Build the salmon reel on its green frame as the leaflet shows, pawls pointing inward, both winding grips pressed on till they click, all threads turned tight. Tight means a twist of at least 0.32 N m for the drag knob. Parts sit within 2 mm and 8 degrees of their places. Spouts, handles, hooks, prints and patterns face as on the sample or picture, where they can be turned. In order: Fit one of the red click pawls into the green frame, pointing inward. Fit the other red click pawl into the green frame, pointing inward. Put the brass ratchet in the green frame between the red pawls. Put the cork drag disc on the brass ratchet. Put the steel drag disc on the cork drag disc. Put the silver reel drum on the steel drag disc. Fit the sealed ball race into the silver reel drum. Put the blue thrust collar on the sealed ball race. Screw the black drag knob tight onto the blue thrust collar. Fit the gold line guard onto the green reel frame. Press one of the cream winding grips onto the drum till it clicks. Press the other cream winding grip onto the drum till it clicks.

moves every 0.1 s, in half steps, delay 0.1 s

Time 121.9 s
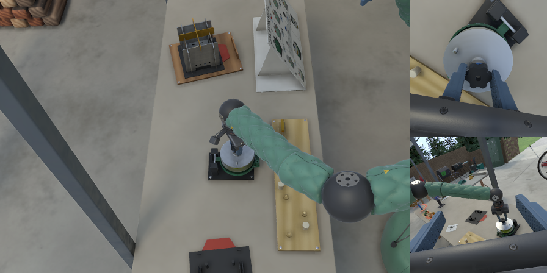C557 R579733519426507434434512575110e689831575 L490840456500600500467500595037e559738358

L505496503500608500500e497518521
L504496502500608500500
L504496502500600500500e498514520
L504496499500458500500
R504498499
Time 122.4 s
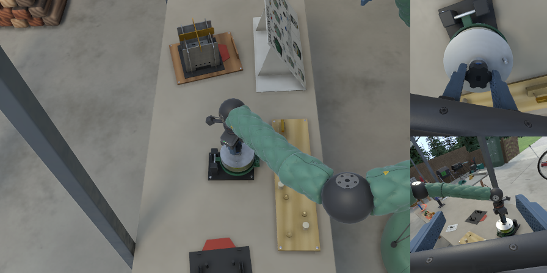C557 R579732519426507434434512575110e689831576 L491840456500600500560500580037e559739357

L504496499500444500500
hold
hold
L503496500500512500500
L503496500500528500500
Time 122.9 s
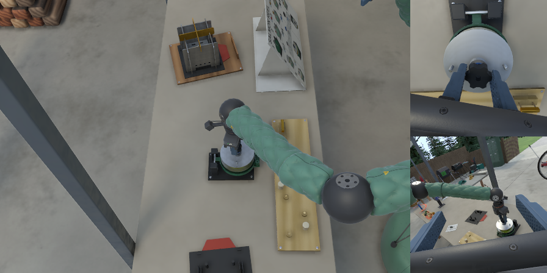C557 R579733519426507433434512575110e689831575 L490840456500600500530500595037e559739357

L503496500500534500500e497508524
L504496499500534500500
L504496499500524500500
hold
hold
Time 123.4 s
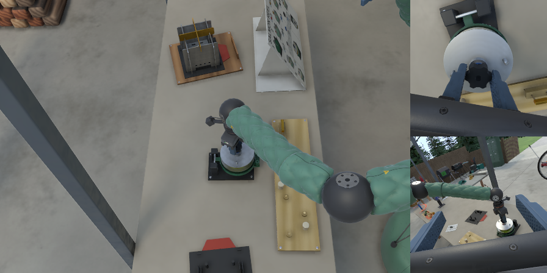C557 R579733519426507433434512575110e689831575 L490840456500600500551500586037e559739357

L504496499500504500510
hold
hold
L503496500
L503494500
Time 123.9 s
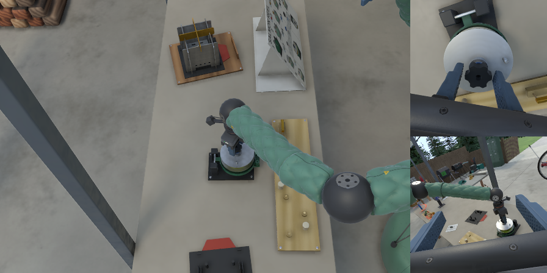C557 R579733519426507433434512575110e689831575 L491840456500600500553500585047e559739357

L503484500
L505470503
L522456513
L538452526501500502523
Re493500498 L543466532505494509500e498486510
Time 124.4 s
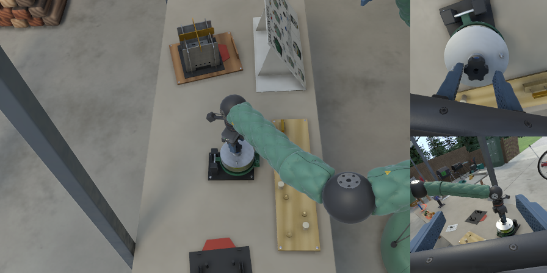C557 R579733519426507433434512575110e689831575 L492835457500600500553500585047e559737356

L541488533509486516500
L536500533512482524500
L533506530515482527500
L534510531513482528500
L541514536512480527500
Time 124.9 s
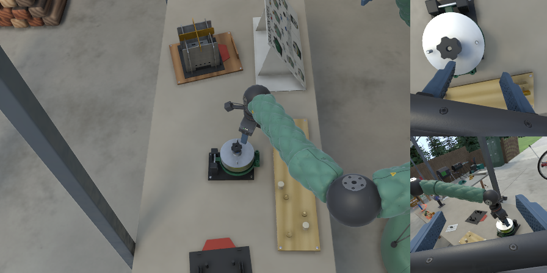C557 R579733519426507433434512575110e689831575 L502831466482598508543500590070e560733352

L548518541510480528500e492512528
L555524543510480531500
L556524545507480530500
L556524545507480530500
L556522545507480530500
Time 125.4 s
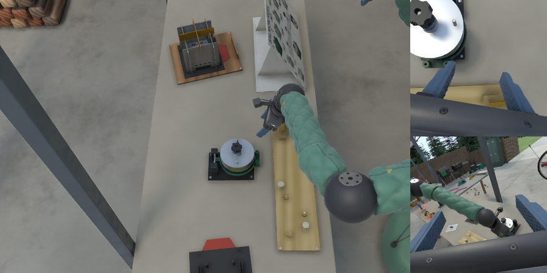C557 R579733519426507433434512575110e689832576 L515838477455588511525500597070e559736357

L558524540506480532500
L545518532503480531500
L540518529502482530500
L535516526502486521500
L535520523500492513500
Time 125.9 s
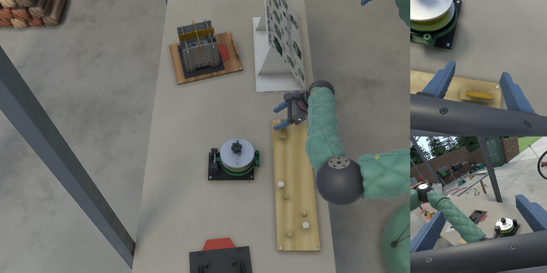C557 R579733519426507433434512575110e689832576 L528844488430571504507500600070e557747373

L523522512500496506500
L511524504e502518524
L500512497
hold
hold
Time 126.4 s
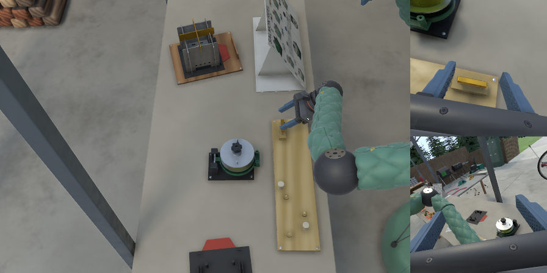C557 R579733519426507433434512575110e689831575 L533850491426567502502500600070e558752380

hold
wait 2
L502498496
L500498494
hold
hold
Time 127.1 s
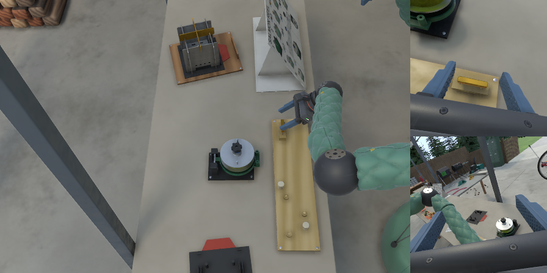C557 R579733519426507433434512575110e689831575 L533850491426567502502500600070e558752380

hold
L502506496500502500500
L503518495
L505524493501502502500
L503522495
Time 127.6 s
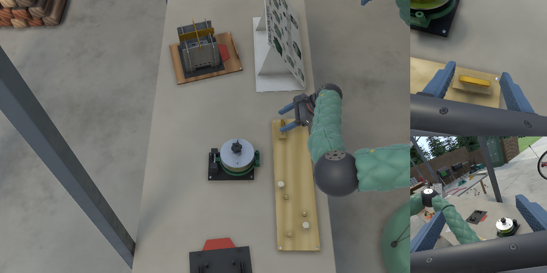C557 R579733519426507433434512575110e689831575 L533853491426567502504500600070e558753380

L502520496
L502514499
L502508499
L502502499
hold
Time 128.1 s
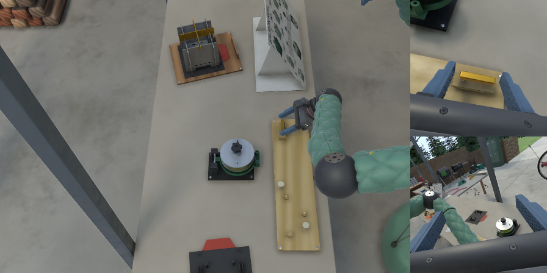C557 R579733519426507433434512575110e689831575 L533857490425566503504500600070e558757380

L503498497500500500478
hold
L500498497
hold
L500494497
L502484499500500500494
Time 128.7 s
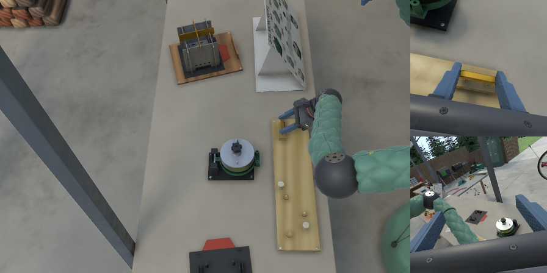C557 R580733519426507433434512575110e689831575 L533858490425567503504500600053e558757380

L500468497
L494452487
L482442473
L463446447e498464452
L451458426e501464433
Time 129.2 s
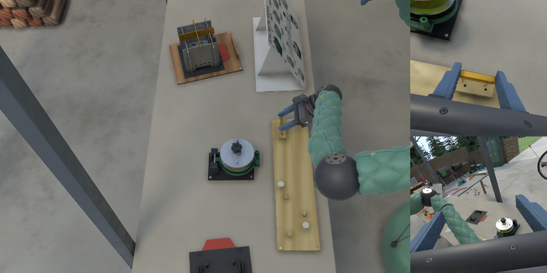C557 R579733520426507433434512575110e689831575 L531849488426567503504500600053e558751376

L442466416e505468425
L442472418e508474428
L440470420e512480430
L443474420e513480434
L452480431
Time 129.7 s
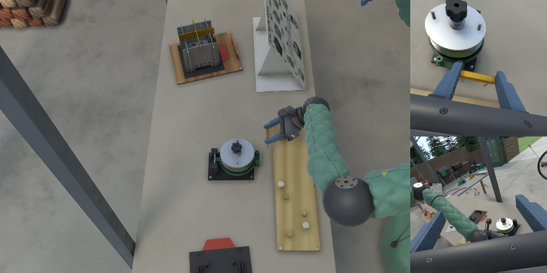C557 R579733519426507433434512575110e689831575 L516840467426567503504500600053e560742354

L464492444
L480504470
L495516491
L501512502
hold
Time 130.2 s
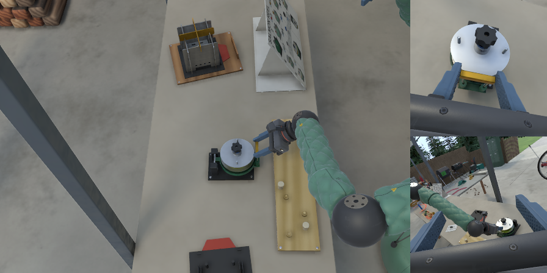C557 R579733519426507434434512575110e689831575 L507840455426567503504500600053e562740344

hold
hold
hold
hold
hold
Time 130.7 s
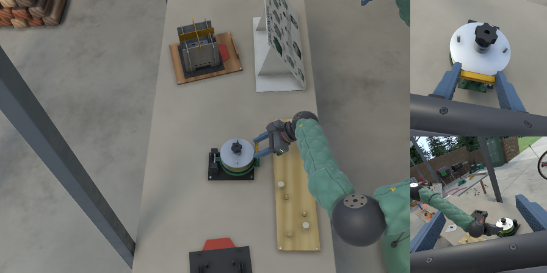C557 R579733519426507433434512575110e689831575 L507840455425567503504500600053e562741344

L503496503
hold
hold
hold
L503500497
L503504497
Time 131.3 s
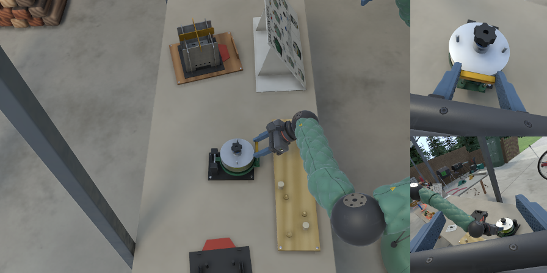C557 R579733519426507433434512575110e689831575 L507840455425567503504500600053e562741344

L504504499
L503502500
L503502500
L503504500
L503504500
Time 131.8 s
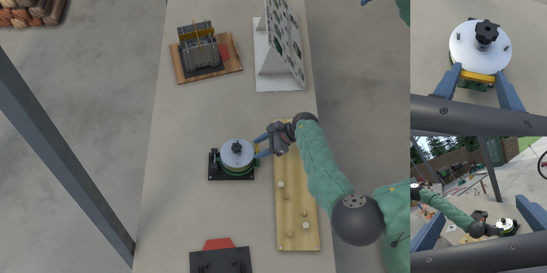C557 R579733519426507433434512575110e689831575 L507842455426567503504500600053e562742345

L503506500
L503508500
L503510500
L502510499
L502508499
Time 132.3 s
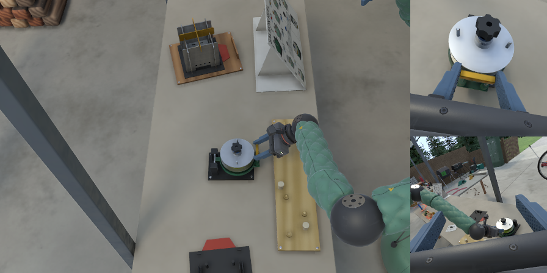C557 R579733519426507433434512575110e689831575 L507845455425566503504500600053e562743345

L502508499
L502508499
L502508499
L500510500
L500512500
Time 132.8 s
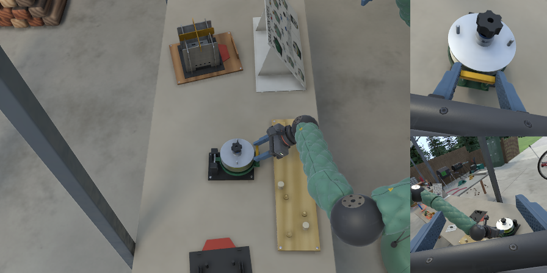C557 R580732519426507433434512575110e689831575 L507846455425566503504500600053e562745346

hold
hold
L502506499
L503502497500500497512
L504500499
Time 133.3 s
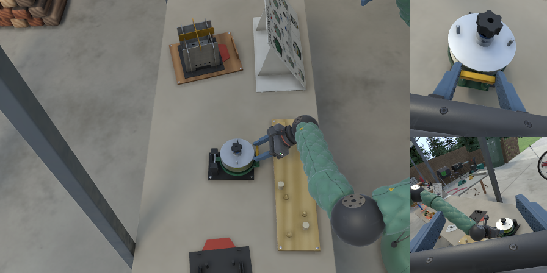C557 R579733519426507433434512575110e689831575 L507846455425566503504500600053e562745346

hold
hold
hold
L513488497e498496507
L522482495500500500474e498492504
